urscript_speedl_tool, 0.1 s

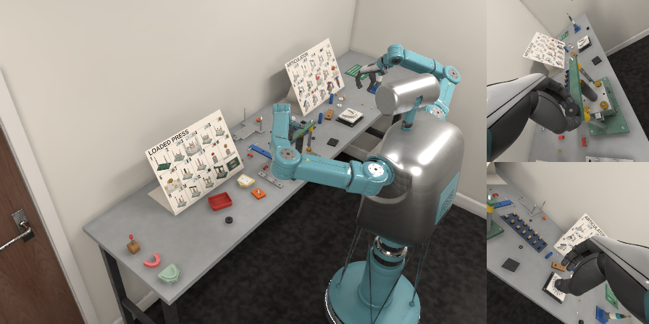R 566 1091 1839, 0 100 0, -75 0 66, 28, tips 15 25 124, 23 69 125, 7 68 126. L 194 1176 1564, 0 100 1, -29 1 -96, 26, tips 16 -26 124, 23 -68 125, 6 -67 125. Base. Camera 1388, 0 64 76, 100 0 0

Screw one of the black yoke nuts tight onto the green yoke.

speedl(in_tool([0.000, 0.000, 0.000, 0.00, 0.00, 0.00]), a=5) # right
rq_move(181) # right
set_thumb([0.000, 0.000, 0.000]) # right
set_index([0.000, 0.000, 0.000]) # right
set_middle([0.000, 0.000, 0.000]) # right
speedl(in_tool([0.004, 0.004, 0.002, -0.05, 0.02, -1.69]), a=5) # left
rq_move(178) # left
set_thumb([0.004, 0.018, 0.001]) # left
set_index([-0.002, -0.010, 0.001]) # left
set_middle([0.000, -0.018, -0.001]) # left
set_base([0.000, 0.000, 0.00])
